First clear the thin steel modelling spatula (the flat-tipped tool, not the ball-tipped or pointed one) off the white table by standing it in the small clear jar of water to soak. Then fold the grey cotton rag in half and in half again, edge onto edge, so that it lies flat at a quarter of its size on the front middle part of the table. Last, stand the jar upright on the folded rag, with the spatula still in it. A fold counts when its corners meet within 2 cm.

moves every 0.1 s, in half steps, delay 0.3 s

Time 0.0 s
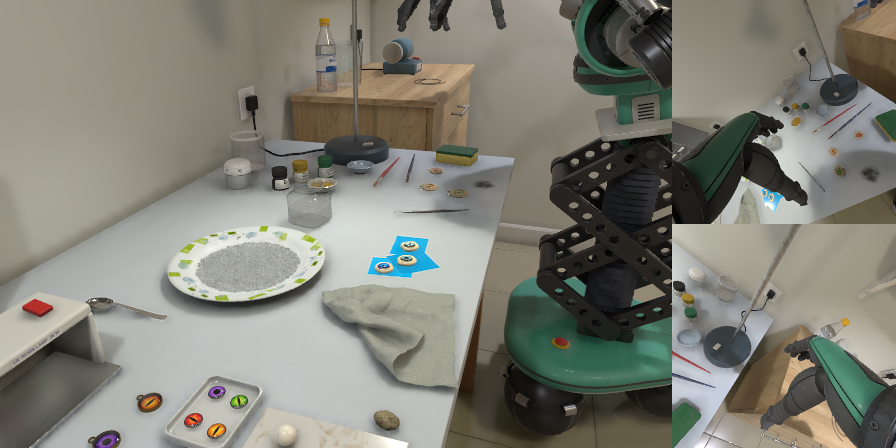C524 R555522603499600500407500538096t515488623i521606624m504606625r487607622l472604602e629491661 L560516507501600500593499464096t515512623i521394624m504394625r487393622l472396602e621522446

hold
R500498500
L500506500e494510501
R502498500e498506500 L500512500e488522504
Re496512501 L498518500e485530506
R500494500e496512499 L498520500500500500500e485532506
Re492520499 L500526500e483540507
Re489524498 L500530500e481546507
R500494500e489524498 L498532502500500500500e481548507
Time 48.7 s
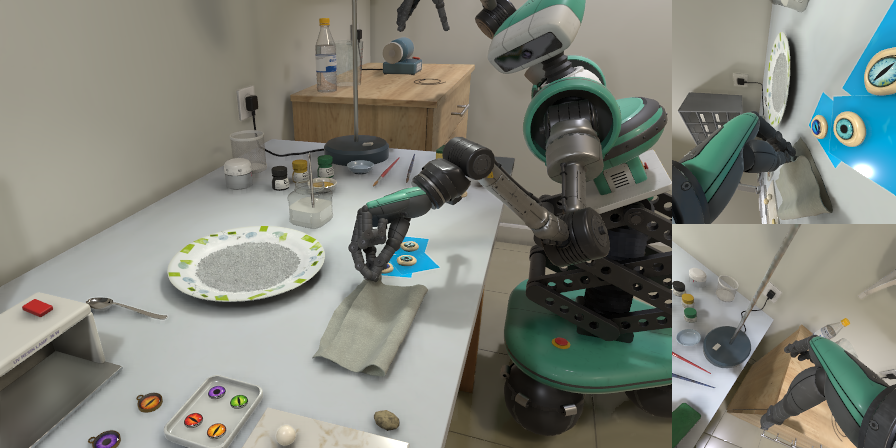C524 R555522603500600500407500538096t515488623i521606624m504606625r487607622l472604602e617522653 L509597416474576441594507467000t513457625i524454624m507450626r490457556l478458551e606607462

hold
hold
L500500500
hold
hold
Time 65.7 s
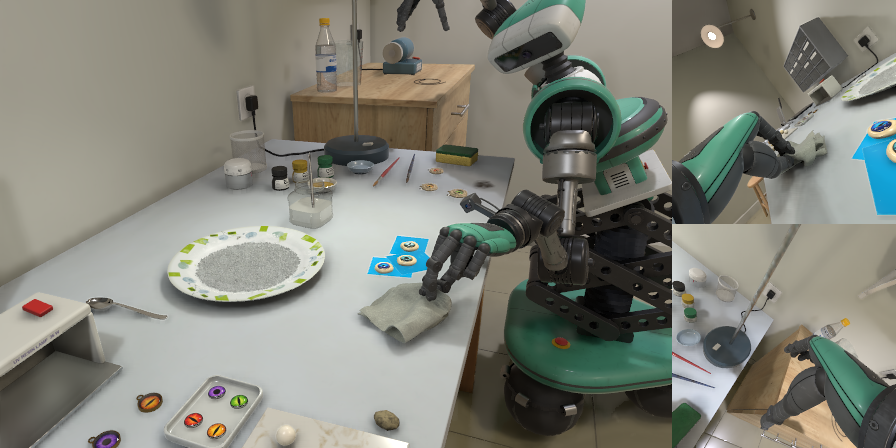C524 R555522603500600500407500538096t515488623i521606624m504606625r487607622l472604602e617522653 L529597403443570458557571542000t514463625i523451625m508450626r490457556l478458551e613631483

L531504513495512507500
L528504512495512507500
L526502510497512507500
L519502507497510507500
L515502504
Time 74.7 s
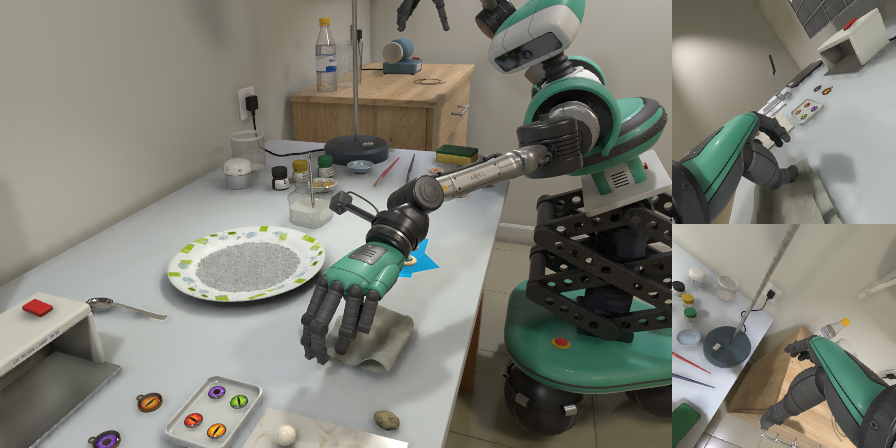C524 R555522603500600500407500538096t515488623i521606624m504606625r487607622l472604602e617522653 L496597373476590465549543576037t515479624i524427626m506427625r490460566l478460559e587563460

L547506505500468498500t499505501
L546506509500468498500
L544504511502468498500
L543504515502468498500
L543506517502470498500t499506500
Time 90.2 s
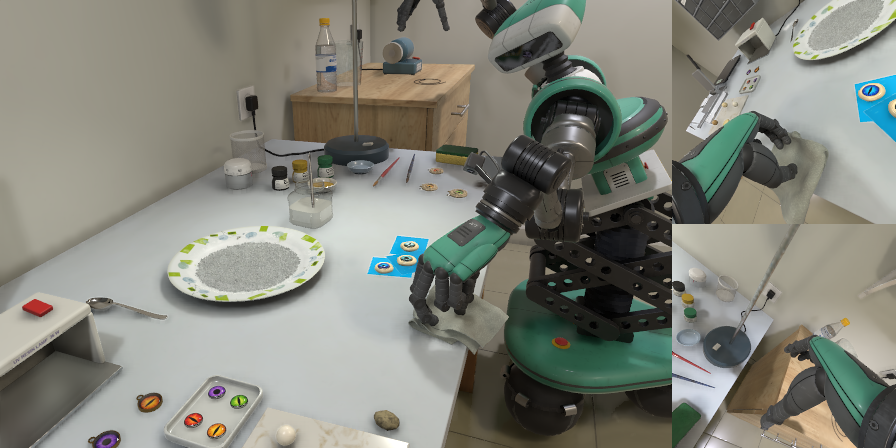C524 R555522603500600500407500538096t515488623i521606624m504606625r487607622l472604602e617522653 L532600396501600500593499537030t515476625i523431625m506431625r490460566l478461560e594595461

L496504490500462500500
L498504490500464500500
L498506490500464500500t501499499
L498504490500470500500
L497504494500478500500
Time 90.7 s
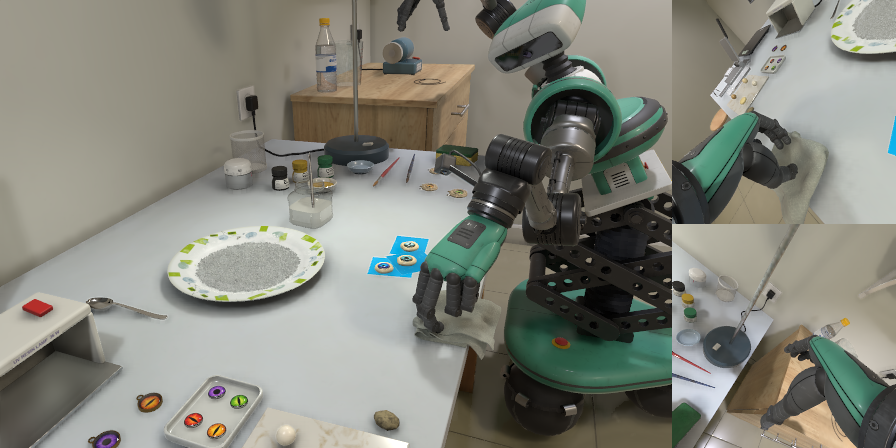C524 R555522603500600500407500538096t515488623i521606624m504606625r487607622l472604602e617522653 L532600393501600500576499565030t515476625i523431625m506431625r490460566l478461560e594597462

L499504496500488500500i501498501
L500504498500494500500i501499500
Lt500496500i500501500m500502500r500500499l500500499
Lt500491499i499504499m500504499r500500497l501500497
Lt500491498m500505498
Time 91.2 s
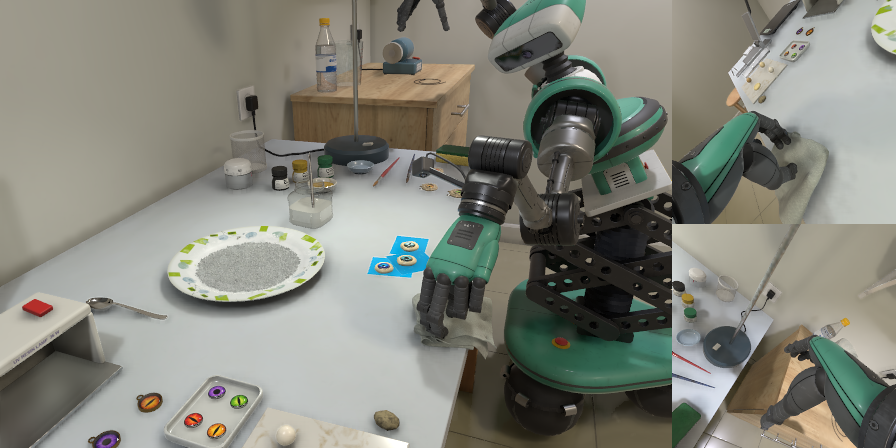C524 R555522603500600500407500538096t515488623i521606624m504606625r487607622l472604602e617522653 L531600392500600500559499580029t515476624i523431625m506431625r490460566l478461560e593598462

Lt500494499i500504500m500504499r500500497l501499497
Lt500499500i500502500m500502500r500500497l501499497
Lt500502501i500500501m500500501
Lr500499498l500499498
Li500501500
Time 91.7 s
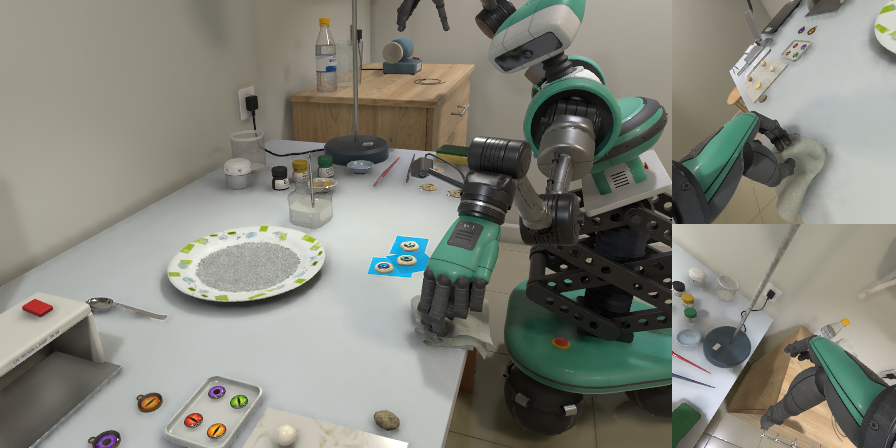C524 R555522603500600500407500538096t515488623i521606624m504606625r487607622l472604602e617522653 L531600391500600500559500581018t515468622i523434625m506435624r490460563l479461557e593598462

Ll500500501
Lr500499501
L500498500t500504501i500498501m500498501r500500502
L500490500t500509501i500493501m500493501r500501503l500501502
L500478500t500512501i500490501m500490501r500502503l500502503
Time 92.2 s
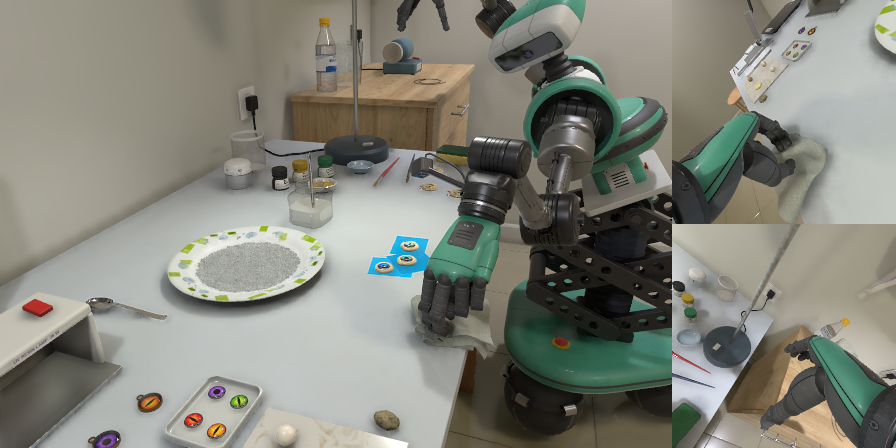C524 R555522603500600500407500538096t515488623i521606624m504606625r487607622l472604602e617522653 L531600391500600500559500581018t515469623i523435625m506436625r490459560l479460554e593598462

L502468500i500491500m500491500r500501503
L506466501497504505500l500500502
L512472500489508510500
L520484499484512515500t500501500r500499501l500499501
L526492498479514518500
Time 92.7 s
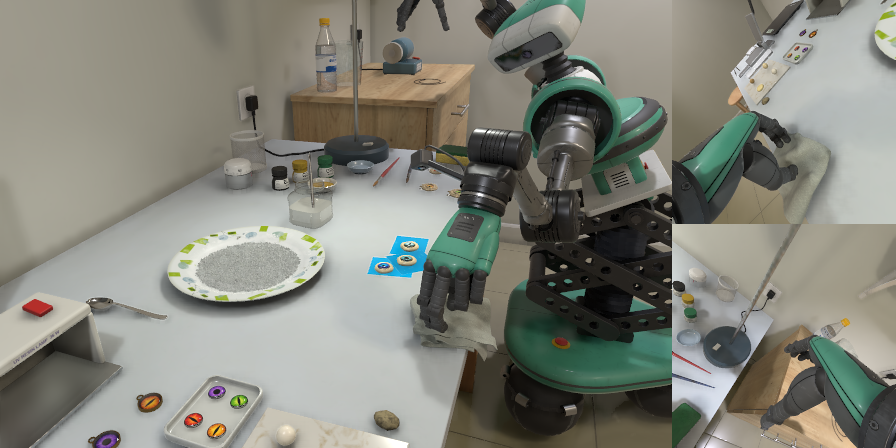C524 R555522603500600500407500538096t515488623i521606624m504606625r487607622l472604602e617522653 L531596391501600501558499581038t515479624i523427626m506427626r491461564l479462558e593595461

L530496499475516520500
L532498499475518520500
L532500499475518520500
L532500497475518522500
L532500497475518522500
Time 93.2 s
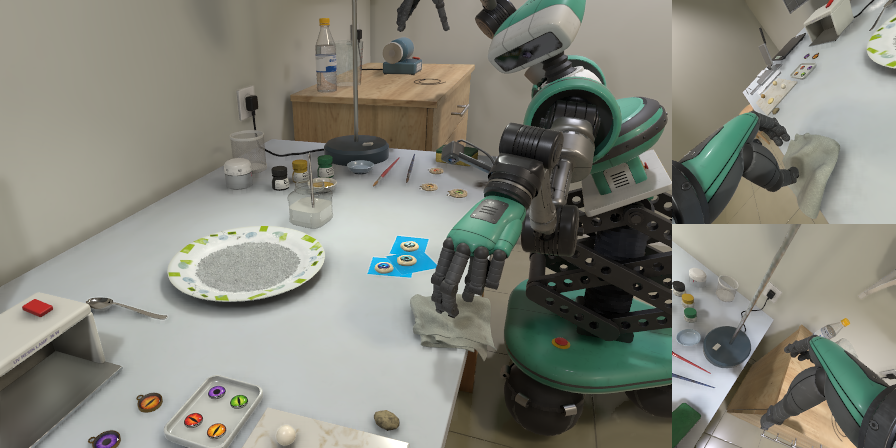C524 R555522603500600500407500538096t515488623i521606624m504606625r487607622l472604602e617522653 L536592391486598486566520573042t515481624i523425626m506424625r491460565l478461559e595605465

L532500499475518522500
L532502499475516520500
L530502497475516520500
L530500497475518522500
L530500497475518522500
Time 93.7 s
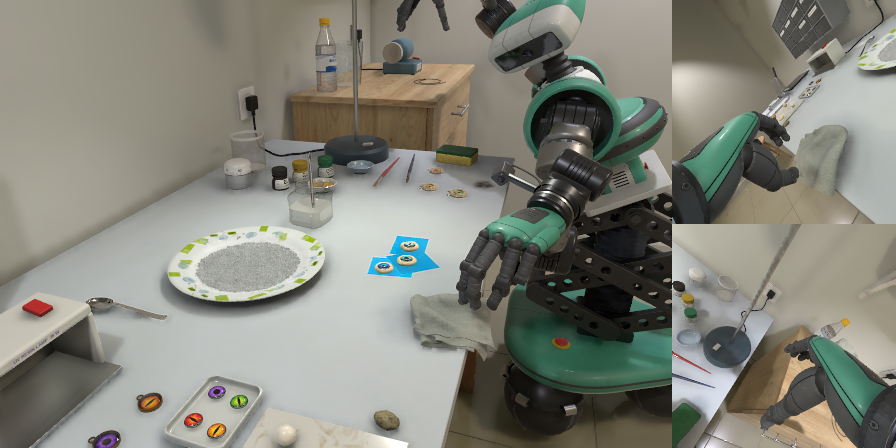C524 R555522603500600500407500538096t515488623i521606624m504606625r487607622l472604602e617522653 L543592390463588469570548553042t515481624i523425626m506424625r491460566l478461559e599618473

L532502495475518522500
L530506495475518522500
L526514496475518520500
L520522497475518520500
L514534498475518522500
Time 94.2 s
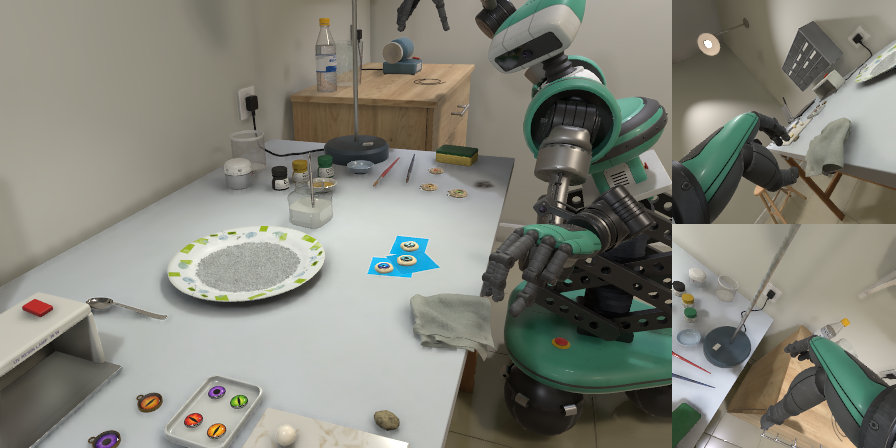C524 R555522603500600500407500538096t515488623i521606624m504606625r487607622l472604602e617522653 L550591389442570458564571529042t515481624i523425626m506424625r491460566l478461559e602625479

L508546499475518522500
L506550497475516520500
L506548497477516518500
L504536499482512515500
L502522500489508510500
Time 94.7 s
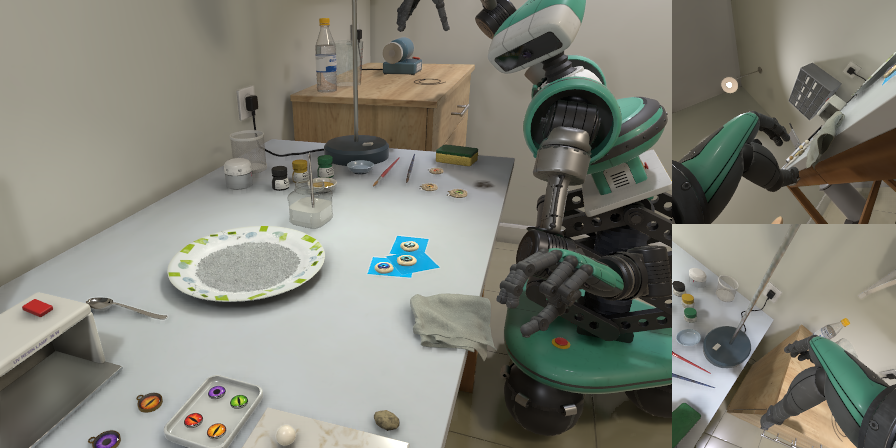C524 R555522603500600500407500538096t515488623i521606624m504606625r487607622l472604602e617522653 L554598388423546456551586501042t515481624i523425626m506424625r491460566l478461559e603628482

L500510500495504505500
hold
hold
hold
L496498503t500498500i500502500m500501500
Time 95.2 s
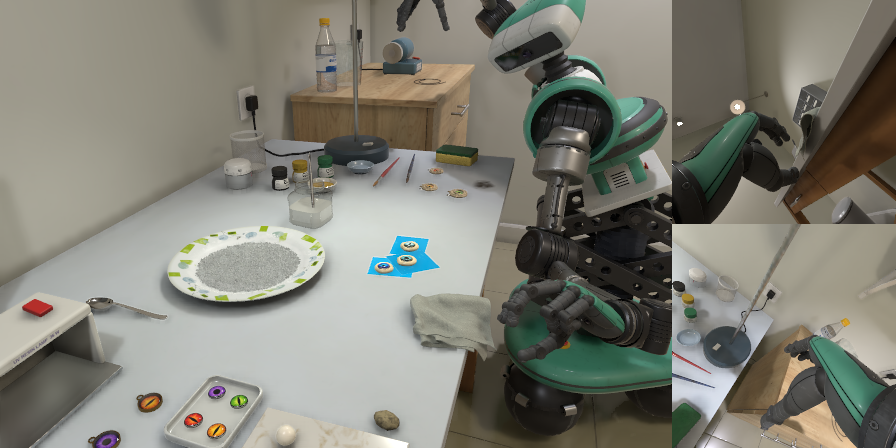C524 R555522603500600500407500538096t515488623i521606624m504606625r487607622l472604602e617522653 L554605388414530458539591485042t515481624i523425626m506424625r491460566l478461559e603627481

L491494506t500492499i500505499m500504499r499500499l500500499
L482490511t500497500i500502500m500501500r499500500l501500500
L476488516t500501500m500501500r500500501
L476490516t500503500r500500501
L478492514t500502500
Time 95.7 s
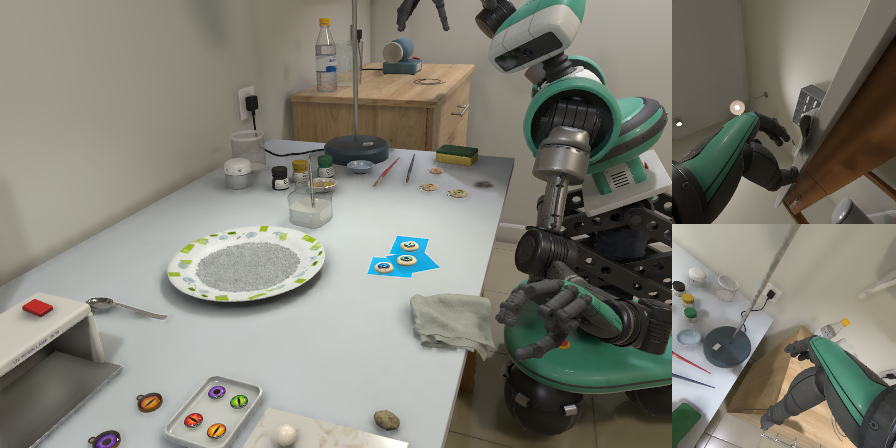C524 R555522603500600500407500538096t515488623i521606624m504606625r487607622l472604602e617522653 L553605388414530459539591485038t515479624i523426625m506426625r490460565l478461559e602627482

L480496513
L482496511
L487496508
L491498506
hold
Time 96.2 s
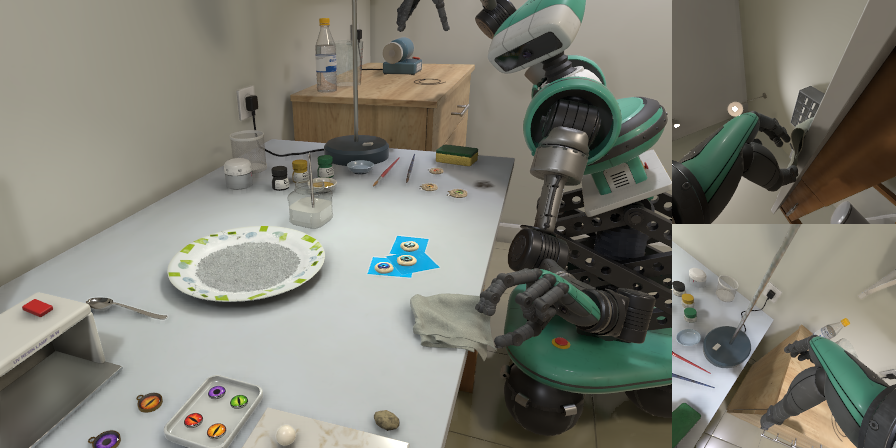C524 R555522603500600500407500538096t515488623i521606624m504606625r487607622l472604602e617522653 L547603392414530458539591485038t515479624i523427626m506426625r490460566l479461559e599628485

hold
hold
Lt500496500i500506500m500505500
hold
Lt500496500i500506500m500505500
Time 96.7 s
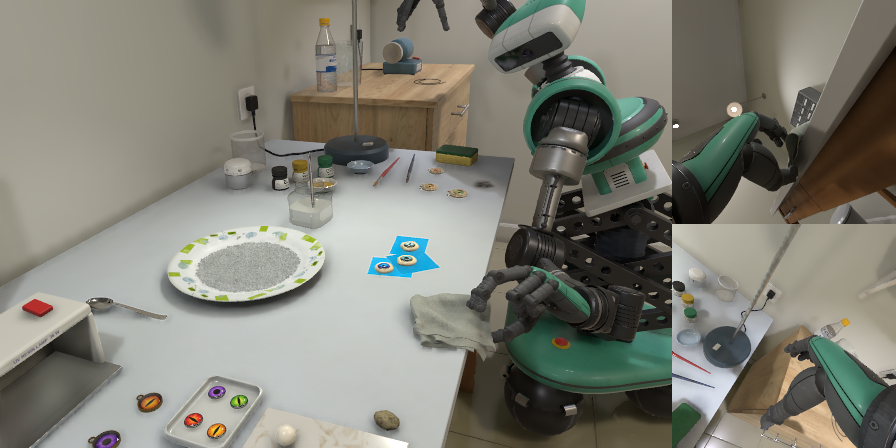C524 R555522603500600500407500538096t515488623i521606624m504606625r487607622l472604602e617522653 L545602393414530458539591485038t515479624i523427626m506426625r490460566l479461559e599629486

Lt500496500i500506500m500505500
Li500506500m500505500
Lt500497500i500506499m500505500
Lt500496500i500506499m500505500
Lt500496500i500506500m500505500
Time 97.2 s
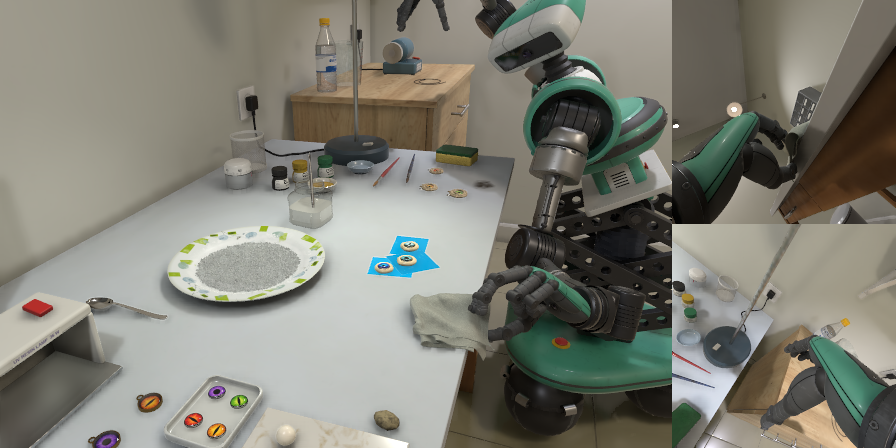C524 R555522603500600500407500538096t515488623i521606624m504606625r487607622l472604602e617522653 L545602393414530458539591485027t515475624i523434626m506432625r490460566l479461559e599629486

Lt500496500i500504500m500505500
Lt500496500i500504500m500505500
Lt500496500i500505500m500505500
Lt500496500m500505500
Lt500496500i500505500m500505500
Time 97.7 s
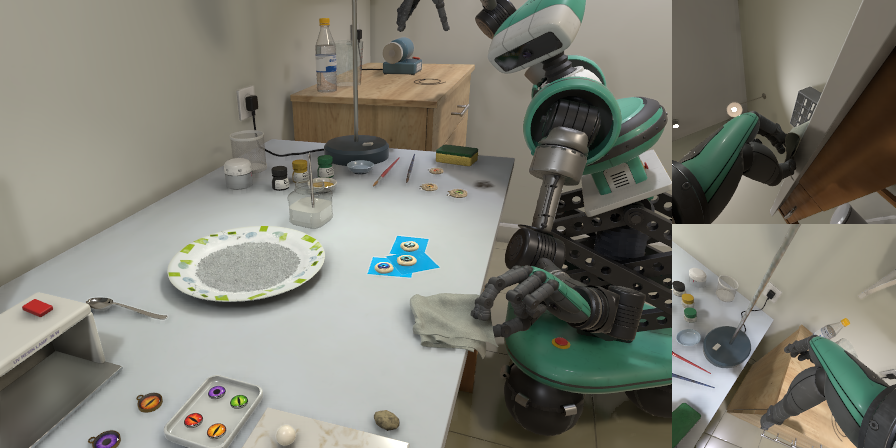C524 R555522603500600500407500538096t515488623i521606624m504606625r487607622l472604602e617522653 L545602393414530458539591485013t515470624i524443625m506440625r490460566l479461559e599629486

Lt500496500i500506499m500505500
Lt500496500i500506499m500505500
Lt499495500m500505500
Lt499494500m500505500
Lt500493499
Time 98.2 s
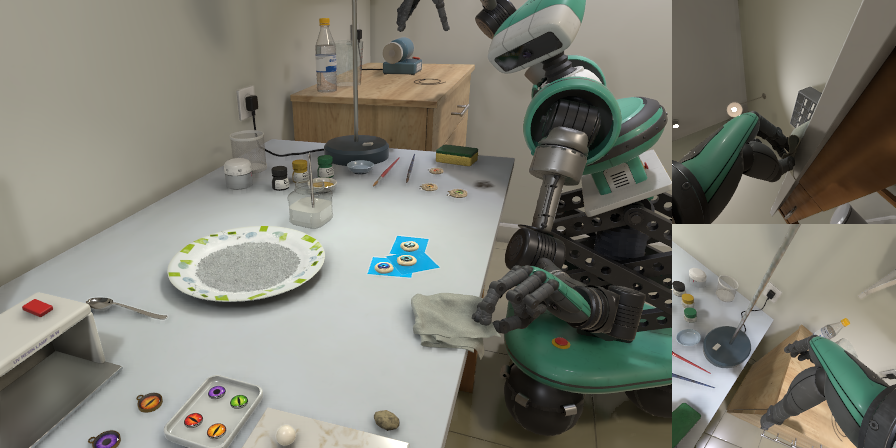C524 R555522603500600500407500538096t515488623i521606624m504606625r487607622l472604602e617522653 L545602393414530458539591485002t516465624i524448626m506447625r490460566l479461559e599629486

Lt500493498i499504499m499504498
Lt501485495i498507497m499508496r500500498l500500498
Lt502479492i496510496m498511494r500500497
Lt502478492i496510496l501500497
Lm499511494r500500497
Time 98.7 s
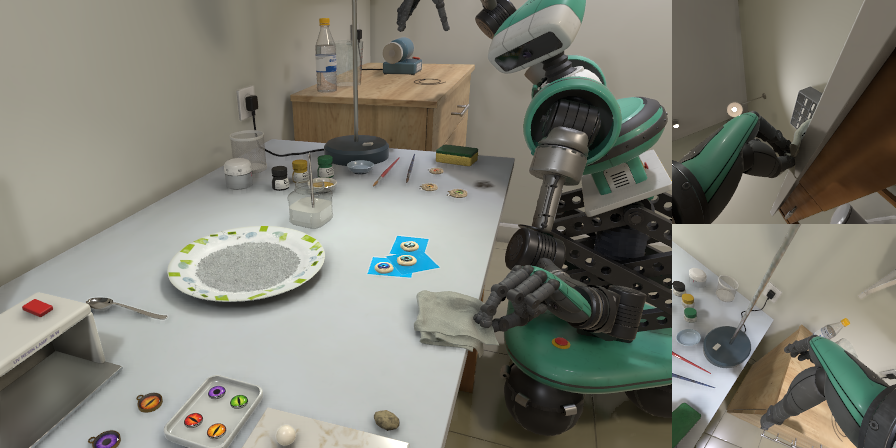C524 R555522603500600500407500538096t515488623i521606624m504606625r487607622l472604602e617522653 L545602393414530458539591485000t515464626i524451625m507450627r490460566l479461559e599629486

Lr500500497l501499497
hold
Lm502505497r500500497l500500498
Ll500500498
L500498500r500499497l500500498
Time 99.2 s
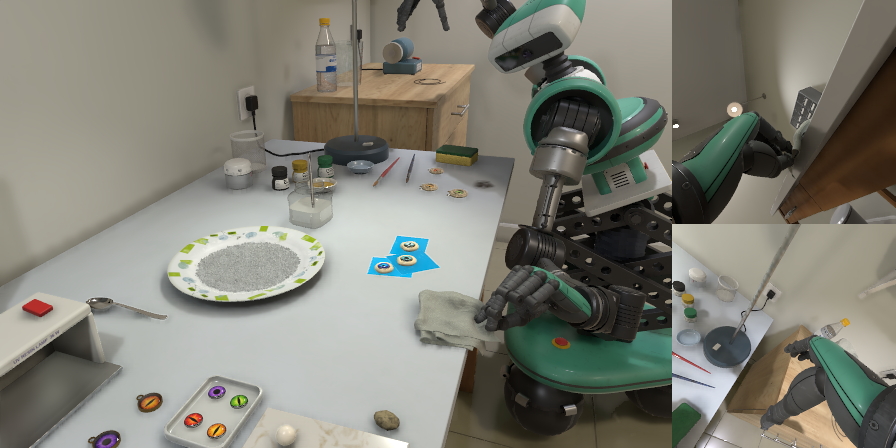C524 R555522603500600500407500538096t515488623i521606624m504606625r487607622l472604602e617522653 L545602393414530458539591485000t515462625i524451625m503456624r490460562l479461556e599629486

L500494500m500507496l500499498
L500486500r500499498
L500476500498500498500r500499498l500499499
L498466500497500494500l500499499
L494458501496502488500r499499499
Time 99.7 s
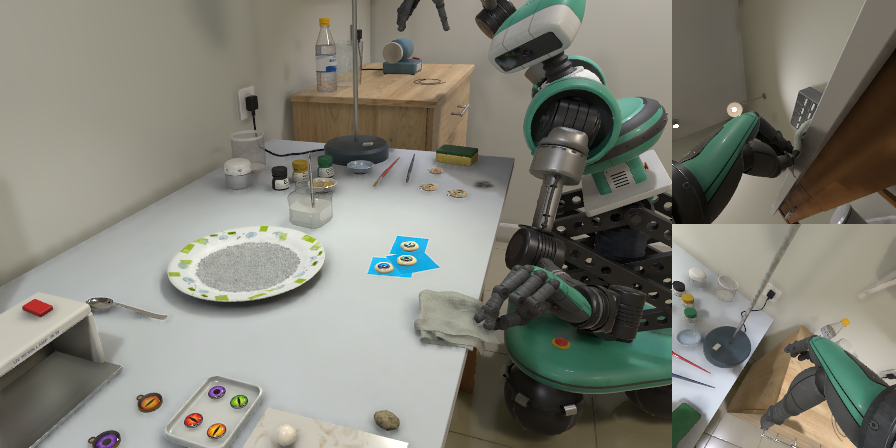C524 R555522603500600500407500538096t515488623i521606624m504606625r487607622l472604602e617522653 L545602393414530458539591485000t516462625i524451625m505455625r490460558l479460553e599628486

L488452502495502483500r499498499
L482448503492504475500e509478466
L476446504491504471500
L472448504491504469500
L468452505491504467500
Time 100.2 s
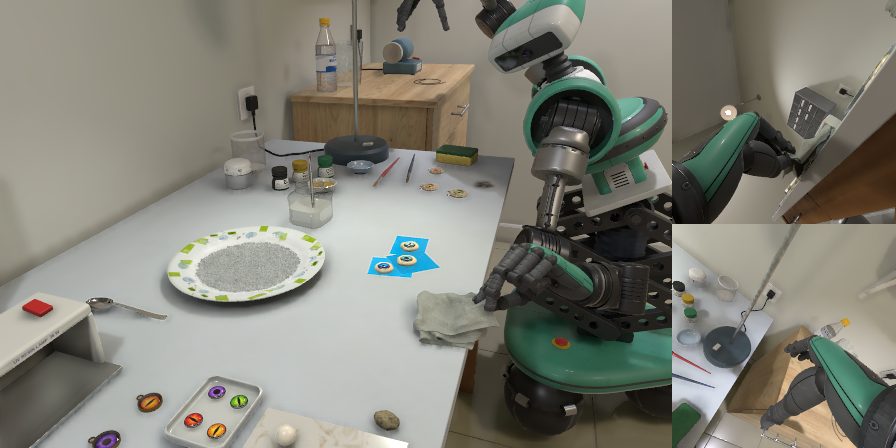C524 R555522603500600500407500538096t515488623i521606624m504606625r487607622l472604602e617522653 L544593393416536458546587482000t515462625i524451625m503456624r490458556l478459551e600627482

L466454505493506467500
L465458508493506467500
L463460508493504467500
L461462508492504465500
L461464508492504465500
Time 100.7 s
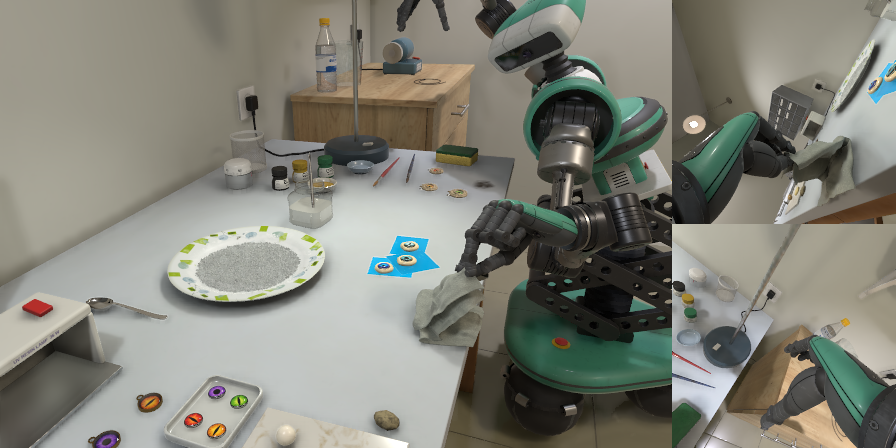C524 R555522603500600500407500538096t515488623i521606624m504606625r487607622l472604602e617522653 L538583394427553458566570474000t515461625i524451625m503456624r490457556l478458551e603617471

L459468509493504467500
L457472511493502467500
L459474511493502469500
L461478510495502470500
L469482507496502476500
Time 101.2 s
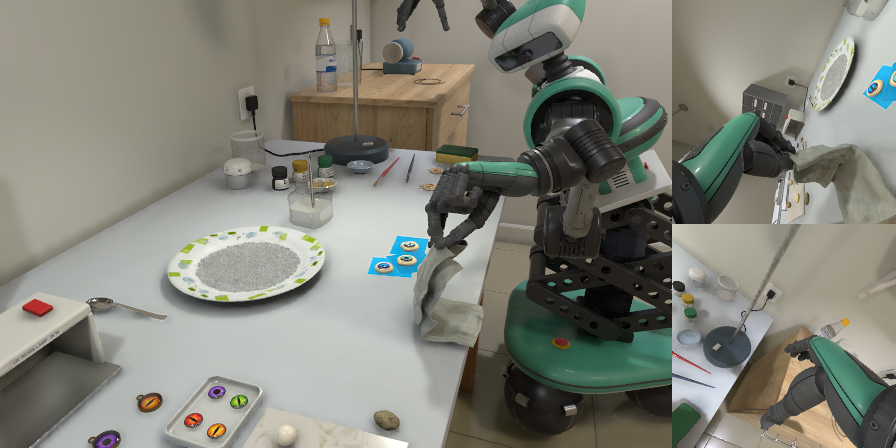C524 R555522603500600500407500538096t515488623i521606624m504606625r487607622l472604602e617522653 L527573396447572456584542466000t515461625i524451625m503456624r490457556l478458551e603602460

L479486505497502482500
L488492502498502490500
hold
hold
hold
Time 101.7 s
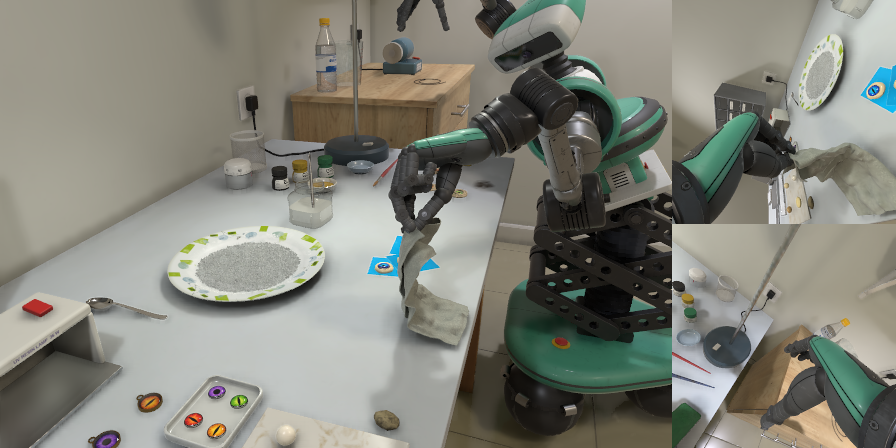C524 R555522603500600500407500538096t515488623i521606624m504606625r487607622l472604602e617522653 L519569398465581453591519464000t515461625i524451625m503456624r490457556l478458551e599586456

hold
L500492500498500500500
L502484500496498501500
L504472499494498501500
L504462499492498501500
